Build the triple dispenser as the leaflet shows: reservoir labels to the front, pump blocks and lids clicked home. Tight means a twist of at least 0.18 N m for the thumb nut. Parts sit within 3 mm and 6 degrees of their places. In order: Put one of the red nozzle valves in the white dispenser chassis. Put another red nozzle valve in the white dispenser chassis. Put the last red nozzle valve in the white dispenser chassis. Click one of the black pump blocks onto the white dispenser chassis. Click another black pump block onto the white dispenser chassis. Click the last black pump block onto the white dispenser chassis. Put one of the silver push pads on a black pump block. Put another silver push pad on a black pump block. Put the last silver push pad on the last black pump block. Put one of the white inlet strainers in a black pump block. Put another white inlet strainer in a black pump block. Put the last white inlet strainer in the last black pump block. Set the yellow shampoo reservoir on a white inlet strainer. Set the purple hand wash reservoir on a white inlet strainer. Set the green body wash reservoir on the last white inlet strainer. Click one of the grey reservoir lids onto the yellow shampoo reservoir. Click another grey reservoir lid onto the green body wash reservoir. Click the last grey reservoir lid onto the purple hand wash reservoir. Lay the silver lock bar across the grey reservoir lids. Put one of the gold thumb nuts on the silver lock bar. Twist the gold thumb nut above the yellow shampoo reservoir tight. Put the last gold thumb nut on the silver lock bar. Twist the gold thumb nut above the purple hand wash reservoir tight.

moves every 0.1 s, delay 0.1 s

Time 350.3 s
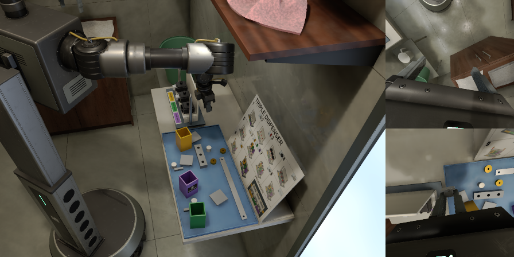C545 R518733514513599506533501406019e521632461 L352671626500600500412500547110e299586598

R473454518499503500500
R466461522499503500500e495476530
R458473527499503500500e492480541
R455487529e487482550
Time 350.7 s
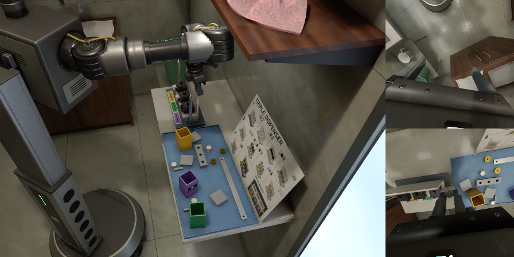C545 R507715522514599505529500404019e520623467 L353670625500600500412500547110e299586598

R456508527499502501500e485495551
R462525524500503501500e483510549
R472541518500503500500
R481550512500502500500
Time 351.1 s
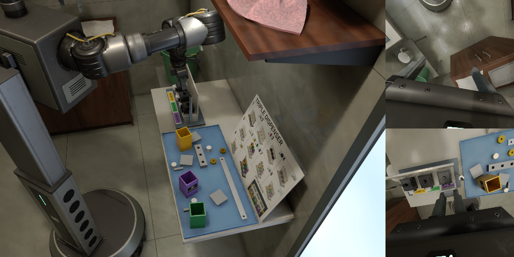C545 R490720533514599503525499403019e515621487 L352671626500600500412500547110e299585598

R488553507501502500500
R493551504501502500500
R496544501498501499500
R498536500494501499500
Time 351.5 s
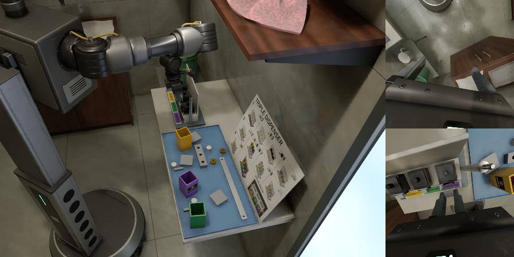C545 R485741536514599502522499403019e510636497 L353671626500600500412500547110e299585598

R499525500492500498500
R499515500492500498500
R500506500
hold
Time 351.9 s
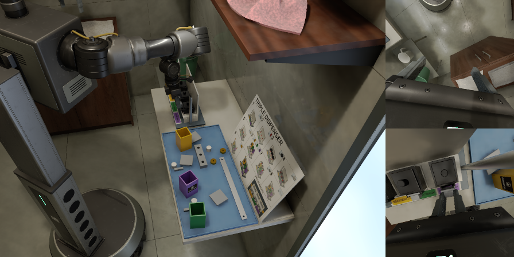C545 R485750536516598493522489403019e504644504 L352671626500600500412500547110e299585598

hold
R500500499500500500500
hold
R501500501499500499500
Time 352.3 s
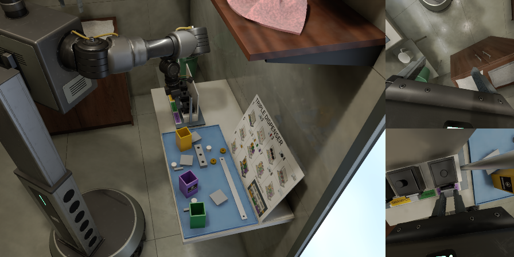C545 R485751536516598492522488403019e503644505 L352671625500600500412500547110e299585598

R502500501
R502501501
R502504500500500499500
R502504500
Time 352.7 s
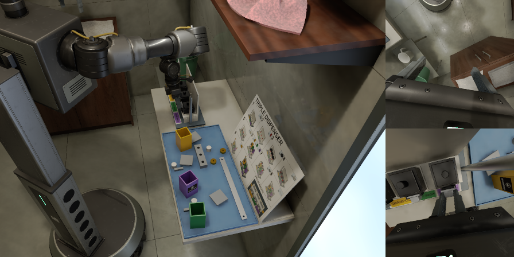C545 R485751536517598491522487403019e503645506 L352671626500600500412500547110e299585598

R501503501
R500503501503500501500
R500504500507500502500
R500505499510500502500
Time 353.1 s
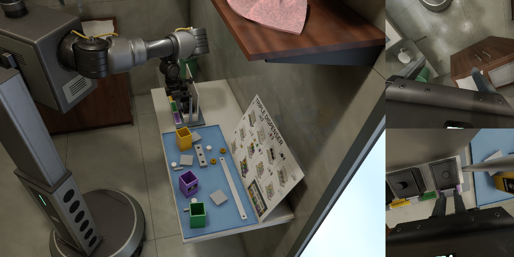C545 R486753536517598492522488403019e503646506 L352671626500600500412500547110e299585598

R500506499508500502500
R500508499504500502500
R500510499
R500501501500500500500
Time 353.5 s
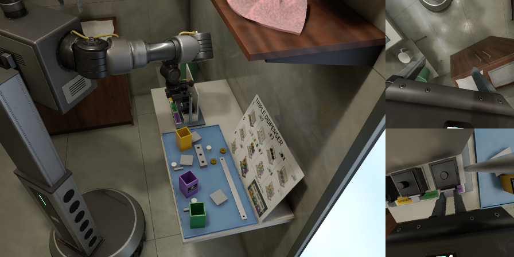C545 R486753536516599503522500402019e507646499 L352670625500600500412500547110e299585598

R500500500
hold
R501501500500500501500
hold
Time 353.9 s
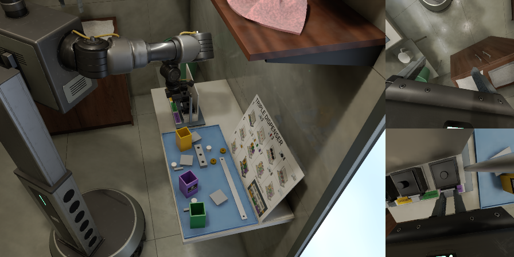C545 R485753536515599503522499402019e507646499 L353671626500600500412500547110e299586598

hold
R500498499
R500496499499500500500
R500495499493500499500
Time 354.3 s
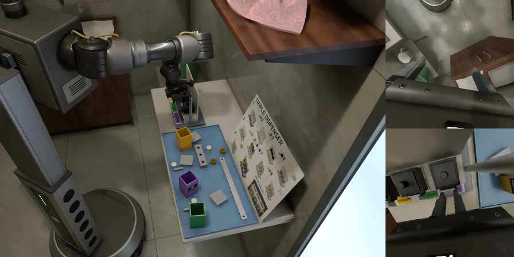C545 R486753536515599503522499402019e507646499 L352671626500600500412500547110e299585598

R499495499488500498500
R499496499490500498500
hold
R500500499499500499500
